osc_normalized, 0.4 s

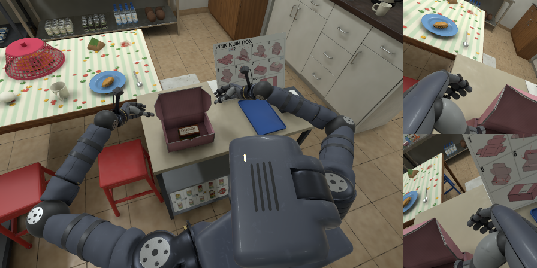R 628 -153 941, 21 81 -55, 87 -41 -27, 65, tips 15 7 124, 21 86 125, 4 87 125, -13 87 122, -27 89 109. L 646 163 942, 12 -83 -55, -91 -31 27, 65, tips 15 -7 124, 21 -87 125, 4 -87 125, -12 -87 122, -28 -89 109. Base. Camera 2 169 1596, 56 -22 -80, -34 -94 3

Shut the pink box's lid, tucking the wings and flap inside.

[0.288, -0.064, -0.094, -0.037, 0.039, 0.186, -0.35, 0.000, 0.000, 0.000, 0.000, 0.000, 0.000, 0.000, 0.000, 0.000, 0.000, 0.000, 0.000, 0.000, 0.000, 0.000, 0.292, 0.028, -0.093, 0.043, 0.031, -0.180, -0.34, 0.000, 0.000, 0.000, 0.000, 0.000, 0.000, 0.000, 0.000, 0.000, 0.000, 0.000, 0.000, 0.000, 0.000, 0.000, 0.000, 0.000, 0.000]
